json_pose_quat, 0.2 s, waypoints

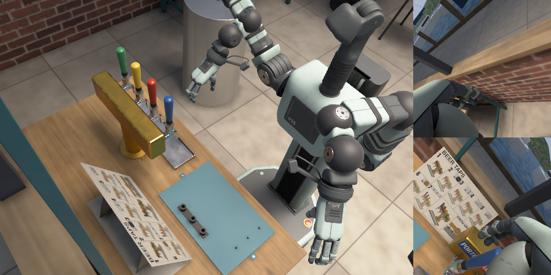R 380 -240 429, 1 0 -100, 100 2 1, 69, tips 13 -1 105, 20 80 106, 5 80 106, -9 34 55. L 498 302 542, 1 0 -100, -66 -75 -1, 81, tips 13 10 103, 18 -89 104, 3 -89 105, -11 -90 102. Base. Camera 862 337 1237, -39 -43 -81, -80 60 7
{"right": {"position": [0.380, -0.240, 0.429], "rotation": [0.004, 0.701, 0.713, 0.002], "gripper": 0.069, "thumb": [0.013, -0.001, 0.105], "index": [0.020, 0.080, 0.106], "middle": [0.005, 0.080, 0.106], "ring": [-0.009, 0.034, 0.055]}, "left": {"position": [0.498, 0.302, 0.542], "rotation": [0.001, -0.936, 0.353, -0.004], "gripper": 0.081, "thumb": [0.013, 0.010, 0.103], "index": [0.018, -0.089, 0.104], "middle": [0.003, -0.089, 0.105], "ring": [-0.011, -0.090, 0.102]}, "base": [0.000, 0.000, 0.000]}

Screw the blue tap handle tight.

{"right": {"position": [0.359, -0.222, 0.428], "rotation": [-0.001, 0.715, 0.699, -0.001], "middle": [0.005, 0.081, 0.106]}}
